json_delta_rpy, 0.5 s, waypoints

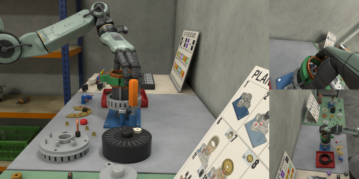R 609 -175 144, 1 -11 -99, 10 -99 11, 115, tips 20 -11 147, 28 128 148, 5 125 149, -16 120 146. Base. Camera 237 -950 323, 45 86 -25, 89 -46 2

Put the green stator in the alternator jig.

{"arm": {"position": {"x": -0.8, "y": -0.6, "z": -26.8}, "rotation": {"roll": 0.0, "pitch": 0.1, "yaw": 0.0}, "grip": 0.90, "thumb": {"thumb_x": 0.3, "thumb_y": 39.0, "thumb_z": 4.0}, "index": {"index_x": -1.1, "index_y": -27.8, "index_z": 5.2}, "middle": {"middle_x": 1.4, "middle_y": -14.0, "middle_z": 0.7}, "ring": {"ring_x": 0.1, "ring_y": -4.7, "ring_z": 0.6}}}
